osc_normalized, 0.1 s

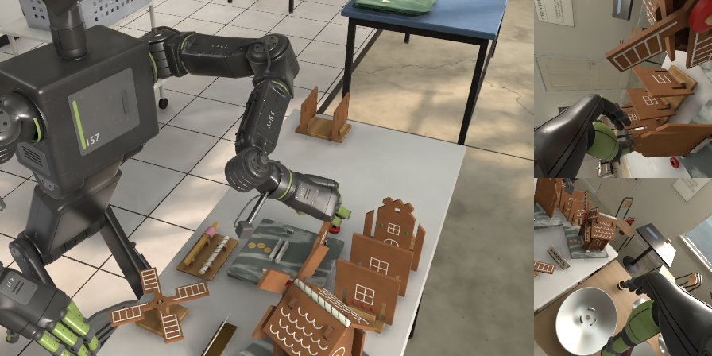R 462 -410 281, -1 -1 -100, 87 50 -1, 96, tips 15 -12 123, 21 106 124, 4 106 125, -13 107 122, -28 104 102. L 572 133 207, -12 67 -73, -98 -19 -1, 21, tips 15 -29 125, 24 -64 126, 6 -65 125, -10 -40 63, -22 -39 57. Base. Camera 1018 -634 954, -49 63 -60, 79 61 0

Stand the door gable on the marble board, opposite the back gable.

[0.000, -0.003, -0.001, 0.000, 0.000, 0.000, -1.00, 0.000, 0.000, 0.000, 0.000, 0.000, 0.000, 0.000, 0.000, 0.000, 0.000, 0.000, 0.000, 0.000, 0.000, 0.000, 0.021, -0.006, 0.056, -0.034, -0.044, 0.063, 0.47, 0.000, 0.000, 0.000, 0.000, 0.000, 0.000, 0.000, 0.000, 0.000, 0.000, 0.000, 0.000, 0.003, -0.002, 0.007, 0.000, 0.000, 0.000]
